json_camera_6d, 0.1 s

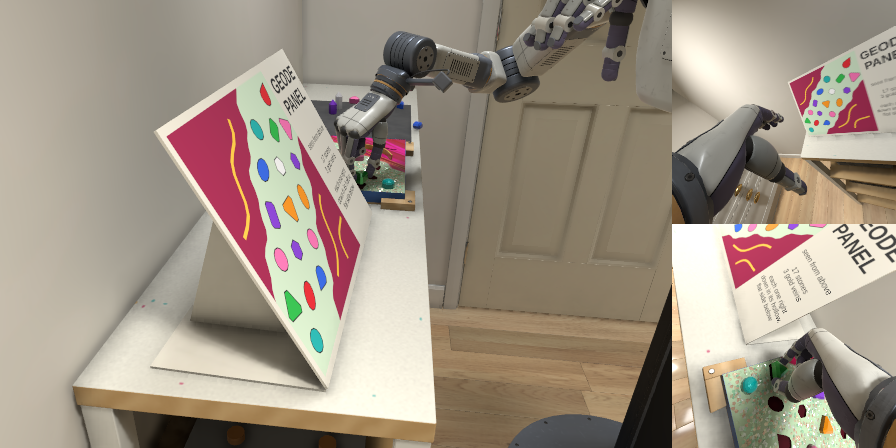R 43 -91 972, -6 90 44, -80 22 -56, 12, tips 15 28 124, 16 64 125, 7 45 63, -10 43 56, -22 41 51. L 248 -176 566, -34 89 30, 86 15 49, 96, tips 15 12 123, 21 -106 124, 4 -106 125, -13 -107 122, -28 -104 102. Base. Camera 1257, 2 -89 -45
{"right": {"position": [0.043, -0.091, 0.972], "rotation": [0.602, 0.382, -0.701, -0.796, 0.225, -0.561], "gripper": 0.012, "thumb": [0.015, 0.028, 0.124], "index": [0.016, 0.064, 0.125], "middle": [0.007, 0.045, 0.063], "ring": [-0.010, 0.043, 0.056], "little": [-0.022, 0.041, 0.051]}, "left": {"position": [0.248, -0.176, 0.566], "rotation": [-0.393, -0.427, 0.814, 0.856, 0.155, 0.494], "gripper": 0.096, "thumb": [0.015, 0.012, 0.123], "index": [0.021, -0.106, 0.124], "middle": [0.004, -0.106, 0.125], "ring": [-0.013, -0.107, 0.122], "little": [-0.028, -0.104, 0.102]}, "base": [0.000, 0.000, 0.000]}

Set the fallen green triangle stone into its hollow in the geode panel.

{"right": {"position": [0.043, -0.086, 0.973], "rotation": [0.600, 0.384, -0.702, -0.798, 0.224, -0.560], "gripper": 0.000, "thumb": [0.017, 0.040, 0.121], "index": [0.017, 0.053, 0.122], "middle": [0.007, 0.044, 0.063], "ring": [-0.010, 0.043, 0.055], "little": [-0.021, 0.041, 0.052]}, "left": {"position": [0.248, -0.176, 0.566], "rotation": [-0.393, -0.427, 0.814, 0.856, 0.155, 0.494], "gripper": 0.096, "thumb": [0.015, 0.012, 0.123], "index": [0.021, -0.106, 0.124], "middle": [0.004, -0.106, 0.125], "ring": [-0.013, -0.107, 0.122], "little": [-0.028, -0.104, 0.102]}, "base": [0.000, 0.000, 0.000]}
